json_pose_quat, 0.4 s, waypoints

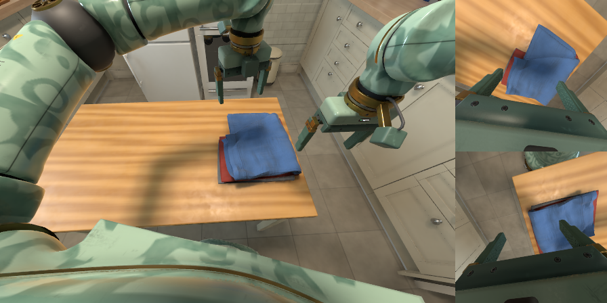R 423 -172 205, 0 0 -100, -25 97 0, 110. L 544 50 222, 1 0 -100, 51 -86 0, 110. Base. Camera 176 14 501, 52 11 -85, 20 -98 0
{"right": {"position": [0.423, -0.172, 0.205], "rotation": [0.002, 0.124, -0.992, 0.000], "gripper": 0.110}, "left": {"position": [0.544, 0.050, 0.222], "rotation": [0.000, -0.964, -0.267, -0.005], "gripper": 0.110}, "base": [0.000, 0.000, 0.000]}

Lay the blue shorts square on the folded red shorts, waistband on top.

{"right": {"position": [0.412, -0.243, 0.240], "rotation": [0.003, 0.076, -0.997, -0.003]}, "left": {"position": [0.465, 0.174, 0.246], "rotation": [0.002, -0.942, -0.336, -0.001]}}
